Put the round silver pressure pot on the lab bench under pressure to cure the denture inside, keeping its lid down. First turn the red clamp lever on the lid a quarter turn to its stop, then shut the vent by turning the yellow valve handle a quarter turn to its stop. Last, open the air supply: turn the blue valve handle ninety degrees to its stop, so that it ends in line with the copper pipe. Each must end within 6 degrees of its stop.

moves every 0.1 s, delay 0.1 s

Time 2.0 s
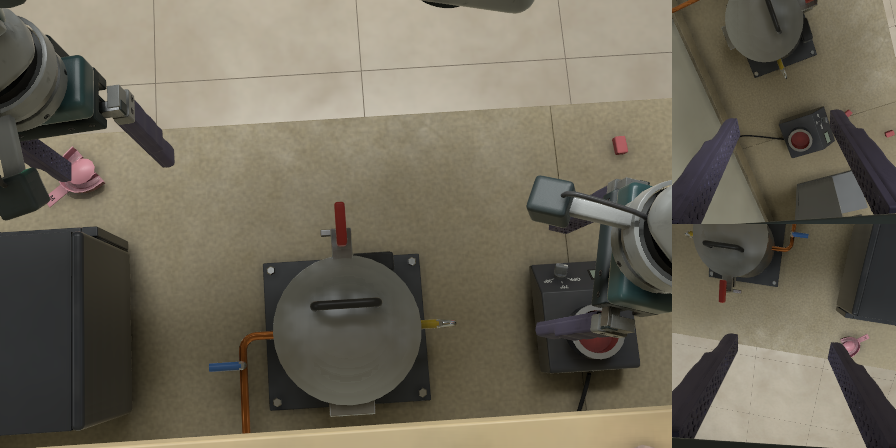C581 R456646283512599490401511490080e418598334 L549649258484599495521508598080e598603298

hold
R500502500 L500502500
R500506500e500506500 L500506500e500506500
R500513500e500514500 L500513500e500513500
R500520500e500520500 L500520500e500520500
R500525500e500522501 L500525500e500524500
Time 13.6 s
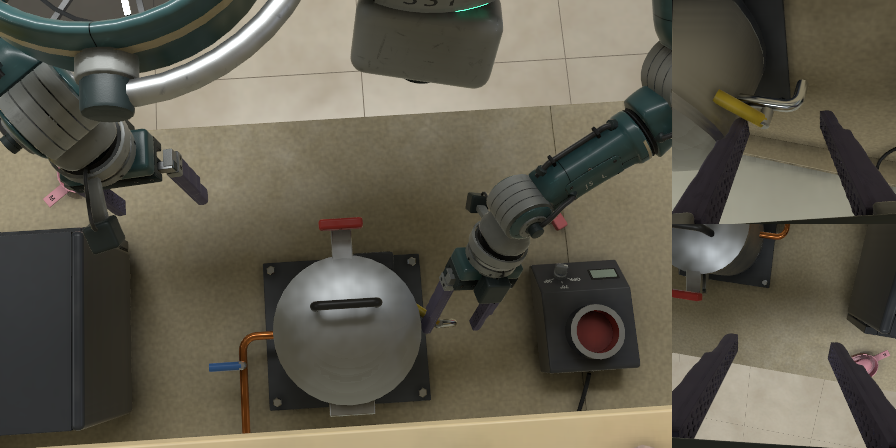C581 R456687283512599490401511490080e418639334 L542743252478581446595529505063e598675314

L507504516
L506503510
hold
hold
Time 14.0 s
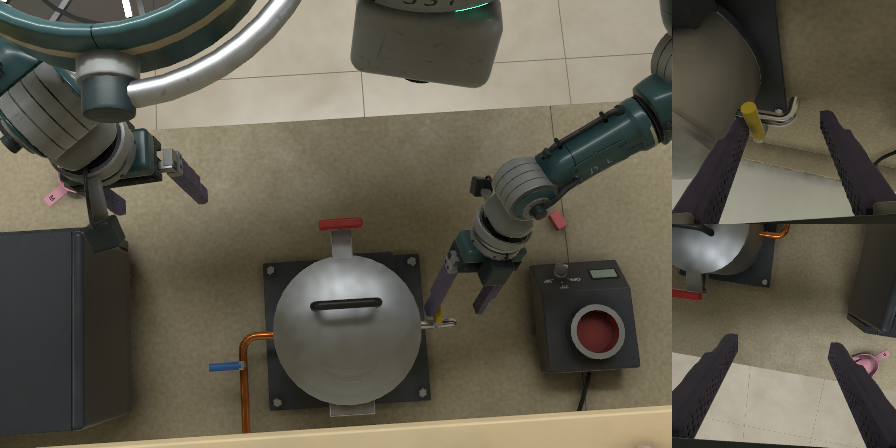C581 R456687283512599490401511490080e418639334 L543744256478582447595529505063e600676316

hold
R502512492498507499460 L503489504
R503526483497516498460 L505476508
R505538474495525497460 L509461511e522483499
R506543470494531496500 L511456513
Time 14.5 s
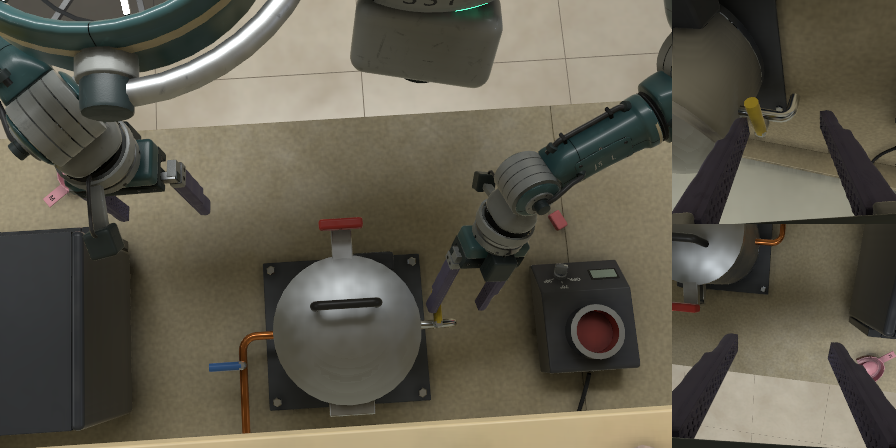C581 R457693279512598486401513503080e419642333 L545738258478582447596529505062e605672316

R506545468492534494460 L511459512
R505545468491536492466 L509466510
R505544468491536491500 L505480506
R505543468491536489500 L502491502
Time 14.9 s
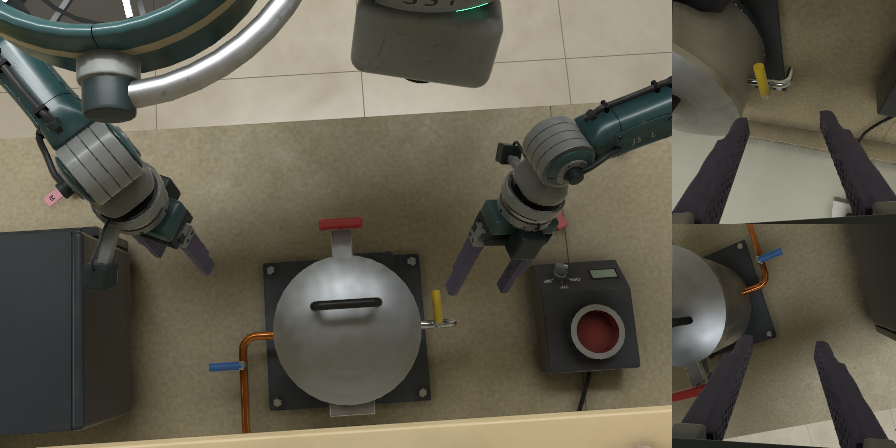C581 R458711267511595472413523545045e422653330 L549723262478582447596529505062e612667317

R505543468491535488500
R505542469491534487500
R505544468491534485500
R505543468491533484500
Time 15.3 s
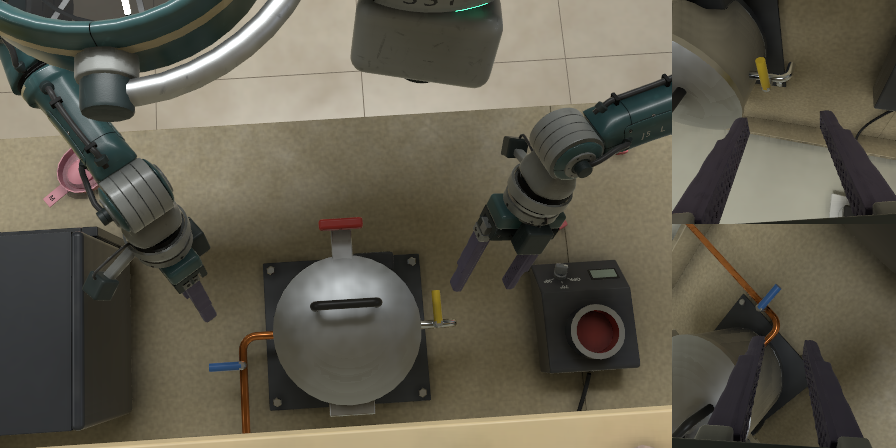C581 R461730253509589455453544576033e429666328 L549722262478582447596529505062e612666317

R504542468491530485500
R504539470492525486500
R504536474494518489500
R503531478496512493500
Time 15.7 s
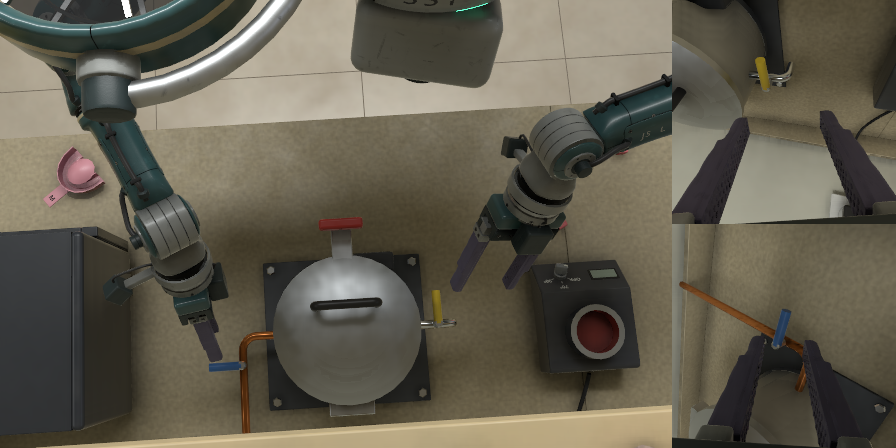C581 R462744242508583444487556582033e441678325 L549722262478582447596529505062e612666317

R502524482498506497500
R501518486
R501510491
hold
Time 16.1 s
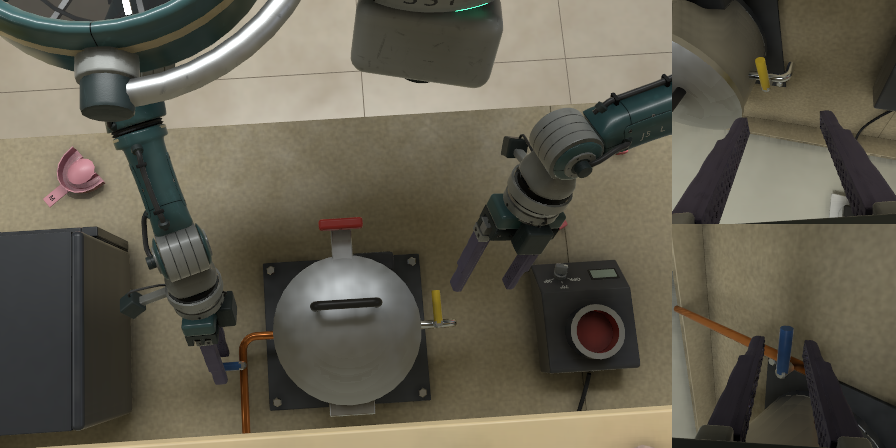C581 R463753236508581442496559581033e449680320 L549722262478582447596529505062e612666317

hold
hold
R499500500500500500475
hold
hold
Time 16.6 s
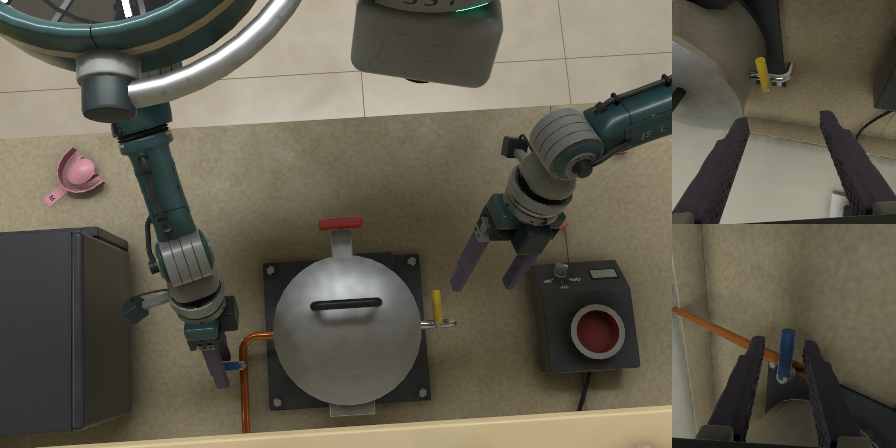C581 R463753235508581442496559581031e449680320 L549722262478582447596529505062e612666317

hold
hold
hold
R500499499
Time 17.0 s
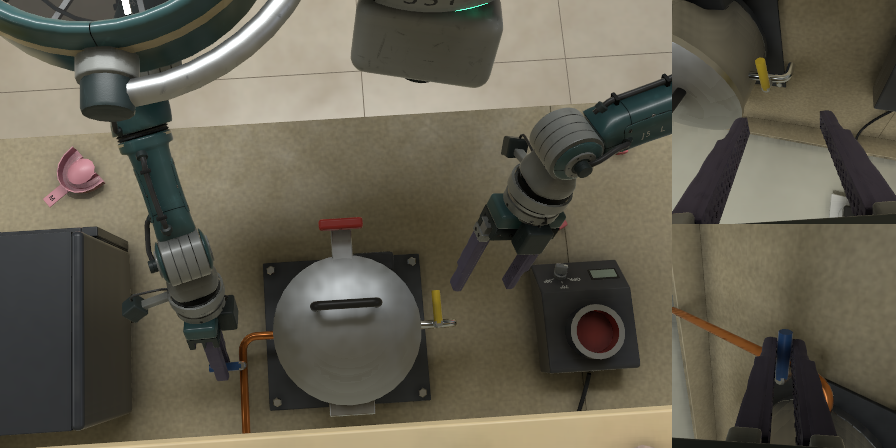C581 R463753236508581442495558581012e449680320 L549722262478582447596529505062e612666317

L500500500
R500499499500501500496
Re496495496
Re492490493
Re490487490
Re492487490
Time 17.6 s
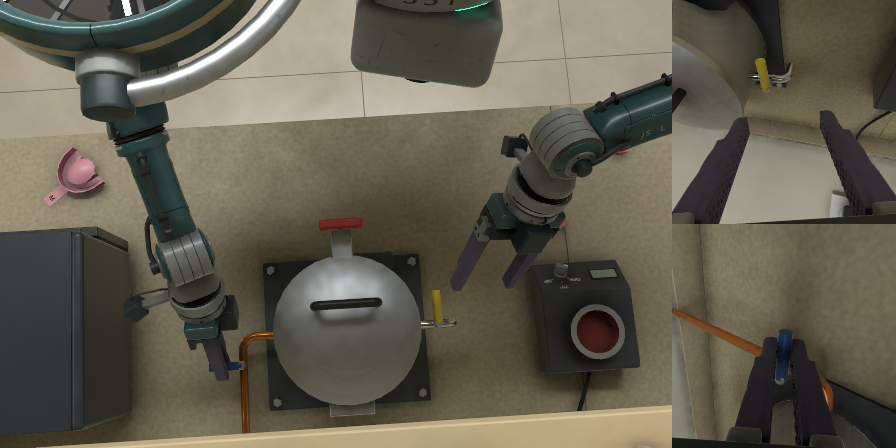C581 R463753236507581442496558581012e447677317 L549722263478582447596529505062e612666317

Re494487490
Re495487490
Re496488490
Re497488489
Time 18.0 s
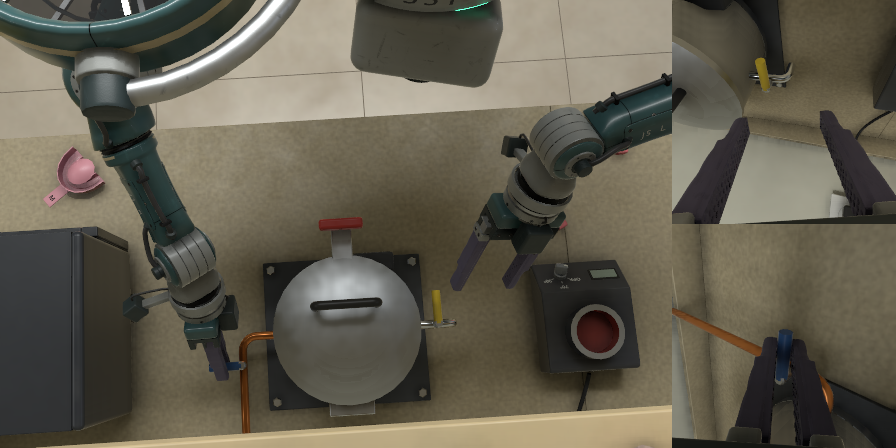C581 R463753236507581442496558581012e445672314 L549722263478582447596529505062e612666317

Re498488489
Re499488489
Re500489490
Re501489490
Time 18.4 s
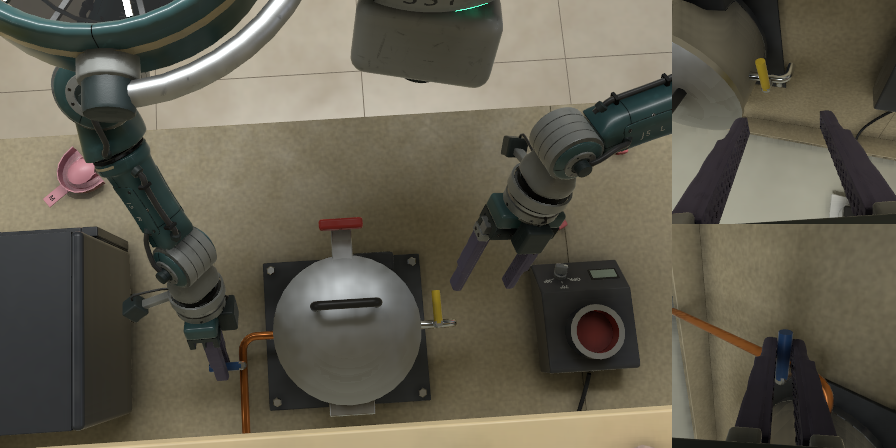C581 R463753236507581442496558581012e444668310 L549722263478582447596529505062e612666317

Re502490490
Re503490490
Re503491491
Re504491491
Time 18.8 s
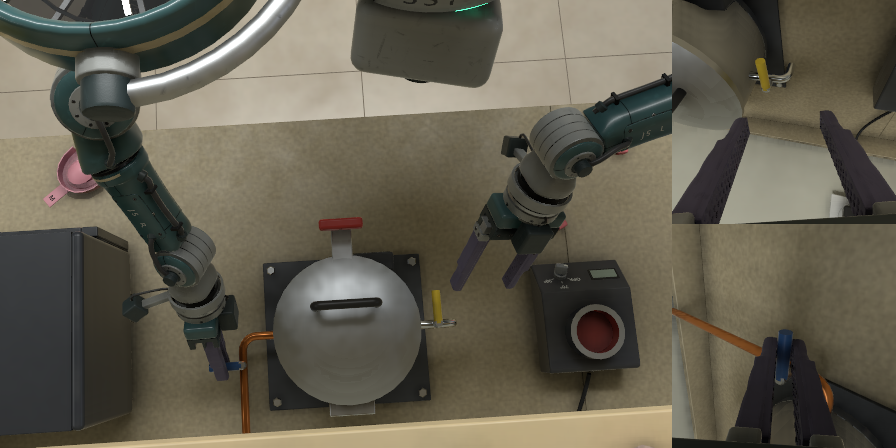C581 R463753236507581442496558581012e445664306 L549722263478582447596529505062e612666317

Re505492491
Re505492492
Re505493492
Re505494493
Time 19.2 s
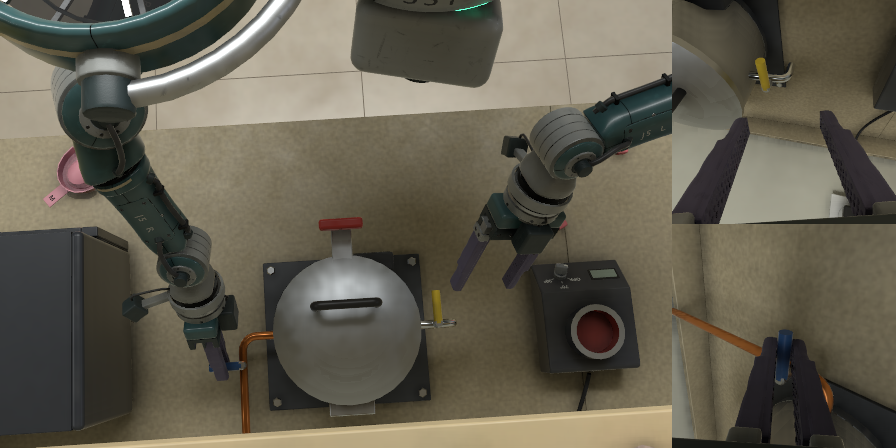C581 R463753236507581442496558581012e447661303 L549722263478582447596529505062e612666317

R501499498499497501500e506495493
R501500496499491503500e505497495
R502500494499484506500e505500497
R503500492498477509500
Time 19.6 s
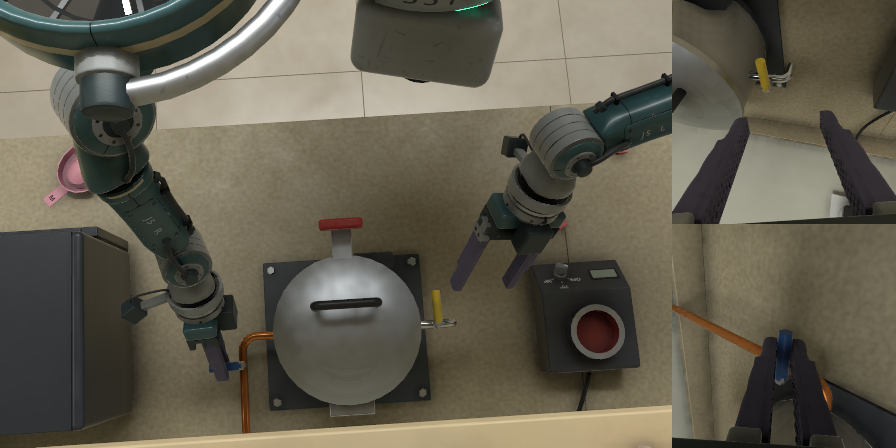C581 R463753235510581442488558580012e448660301 L549722263478582447596529505062e612667317

R504499491496473511500
R506499491495470512500
R507499491495469513500
R508499492494468513500
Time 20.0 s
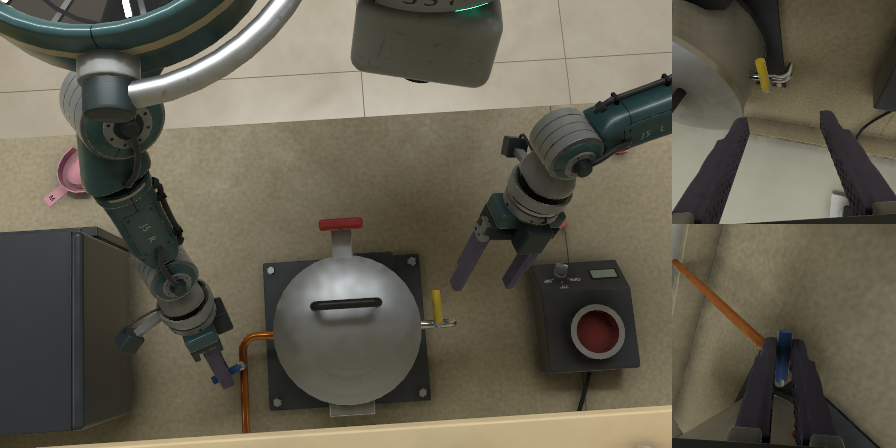C581 R464753232520581445453557567012e451663301 L549722263478582447596529505062e612666317

R509499493493467513500
R509500494491468515500
R509500495489469518500
R509500496488469519500
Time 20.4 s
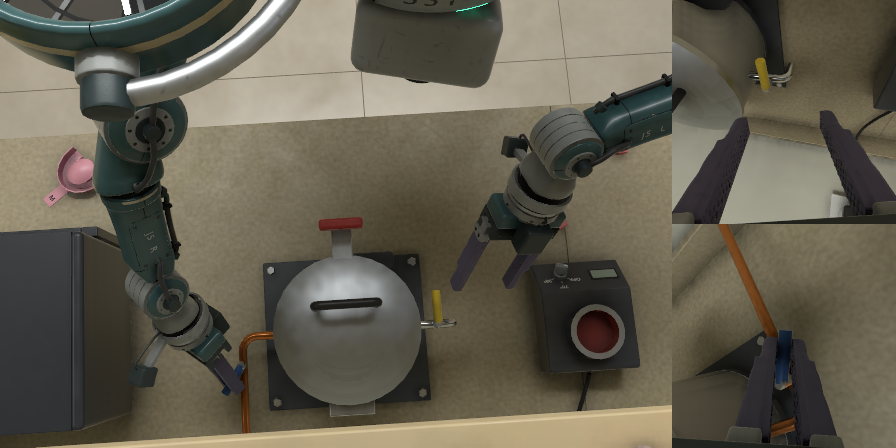C581 R468753230527581449419548534011e455667302 L549722263478582447596529505062e612666317

R508500498490471519500
R507500499491475516500
R505500499492480513500
R503500499495489507500
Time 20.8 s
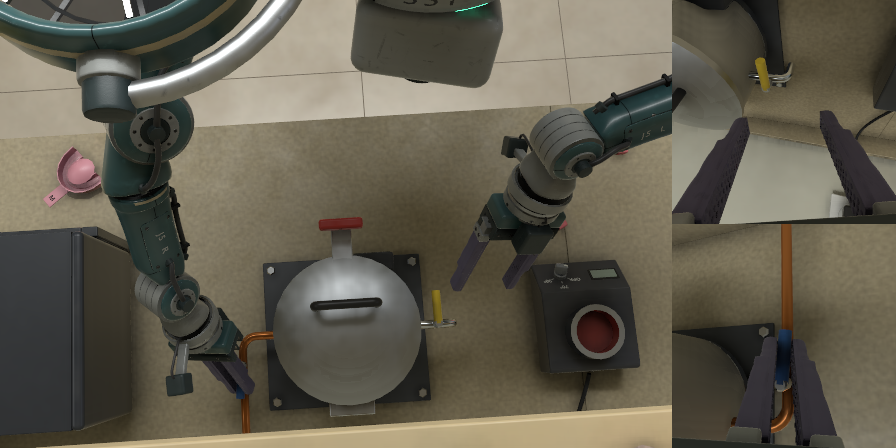C581 R470753230527581448404529496012e456667301 L549722263478582447596529505062e612666317

hold
hold
R502500499499499500529
hold
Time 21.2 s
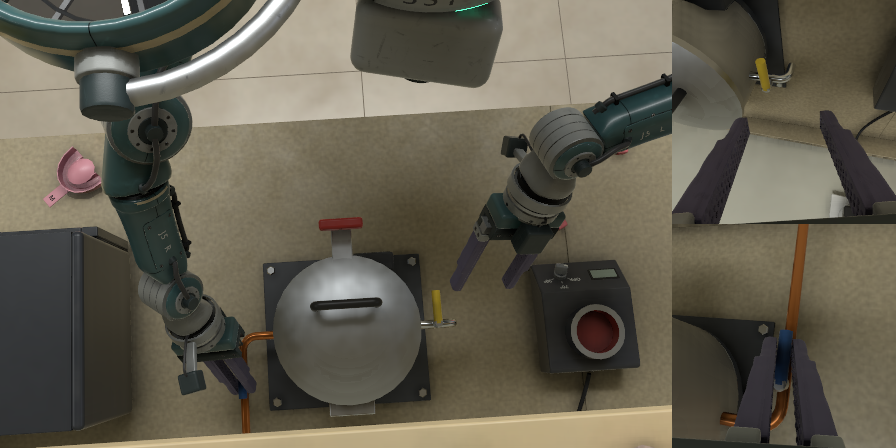C581 R471753230526581448404525490012e456667301 L549722263478582447596529505062e612666317

hold
hold
R500500501
hold
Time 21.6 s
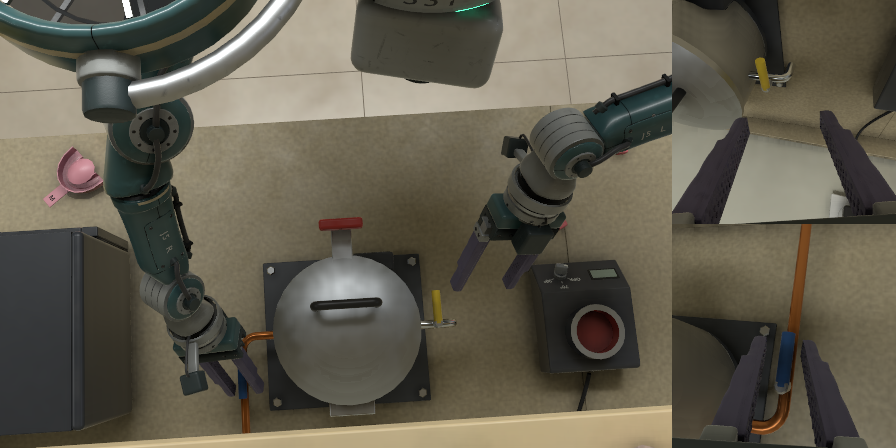C581 R471753229526581448404525489039e456667301 L549722262478582447596529505062e612666317

R500499500
R498490502500499500500
R494478505
R489464509
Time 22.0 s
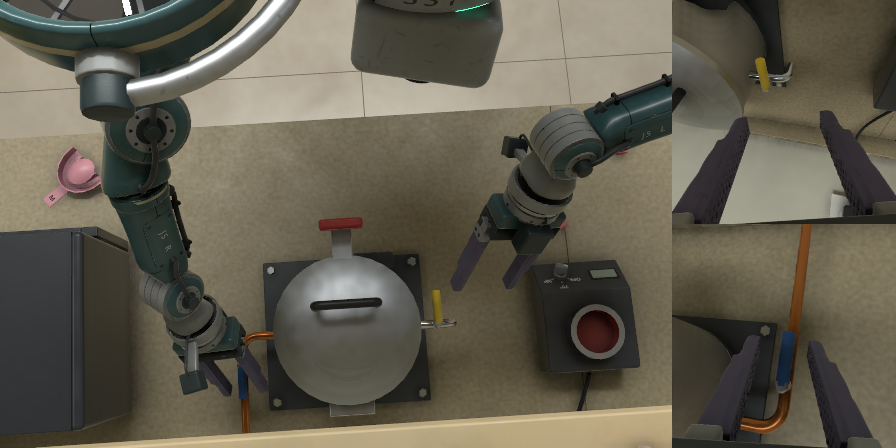C581 R470749230527581447404524489041e451662301 L549722262478582447596529505062e612666317

R487455513
R487458513
R490470510
R495481506
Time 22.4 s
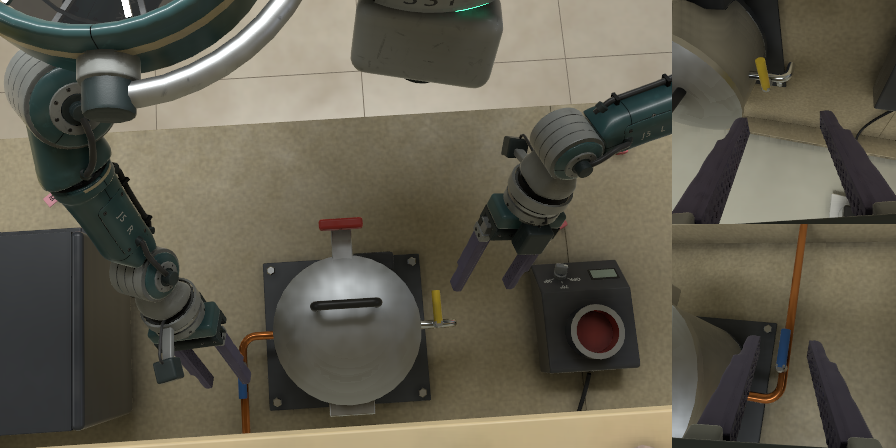C581 R466735234526581447404524489041e441643301 L549722262478582447596529505062e612666317

R496485505
R496486504
R498491502
R499496500
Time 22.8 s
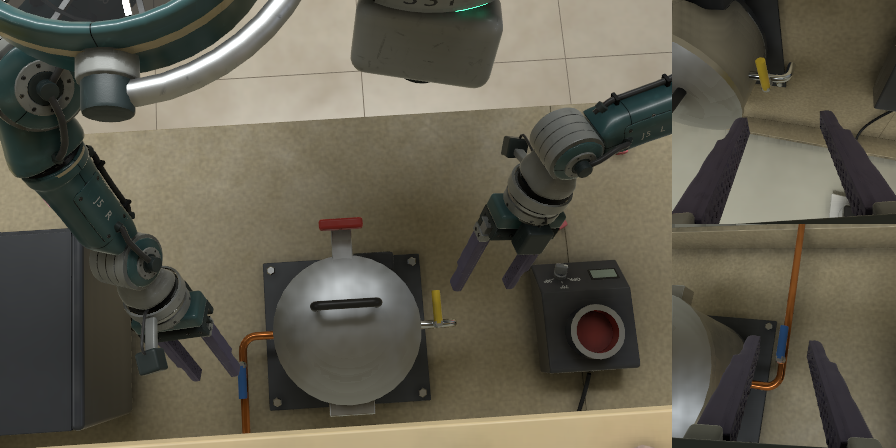C581 R464729236527581447404525489041e438638302 L549722262478582447596529505062e612666317

hold
hold
hold
hold
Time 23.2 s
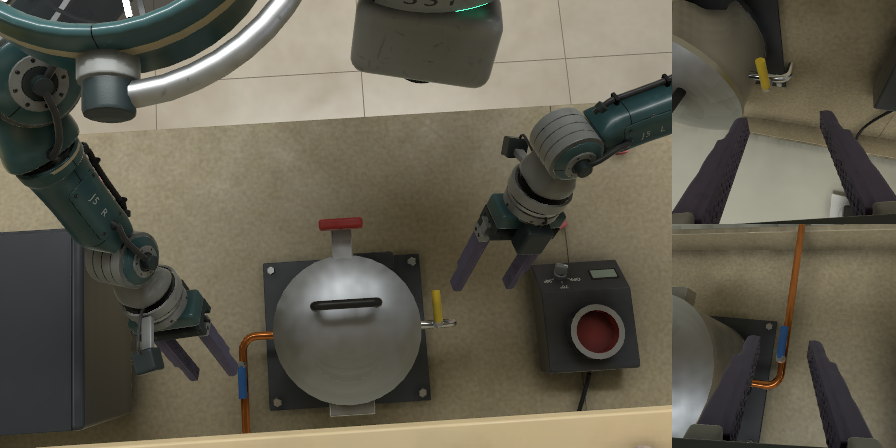C581 R464729236527581448404525489041e438638302 L549722262478582447596529505062e612666317

hold
hold
hold
hold
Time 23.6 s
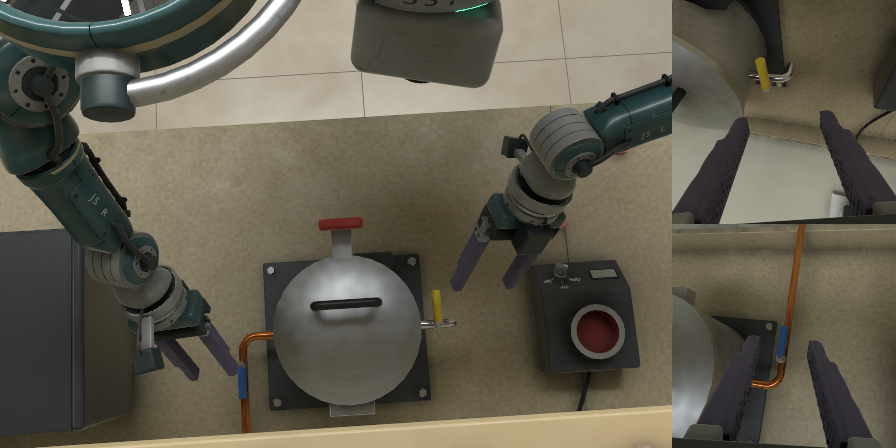C581 R464729236527581448404525489041e438638302 L549722262478582447596529505062e612666317

hold
hold
hold
hold
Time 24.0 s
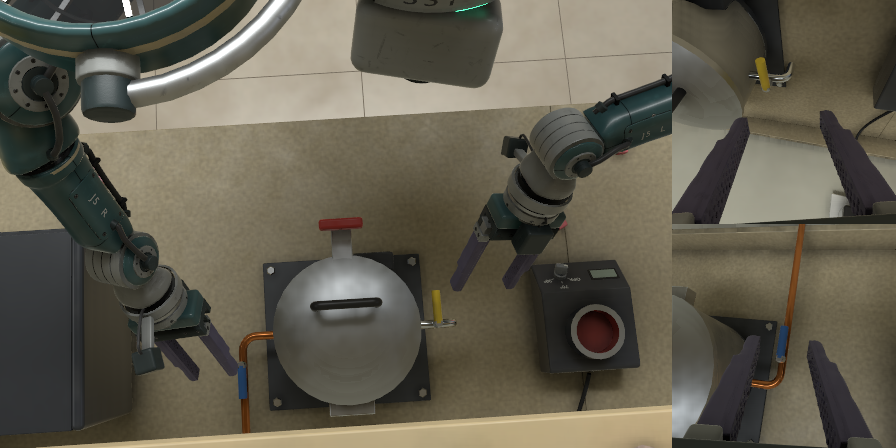C581 R464729236527581448404525489041e438638302 L549722262478582447596529505062e612666317

hold
hold
hold
hold
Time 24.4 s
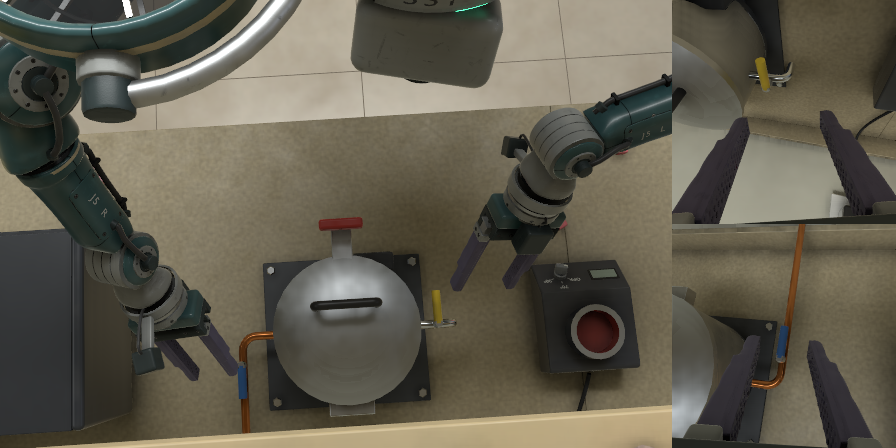C581 R464729236527581448404525489041e438638302 L549722262478582447596529505062e612666317

done
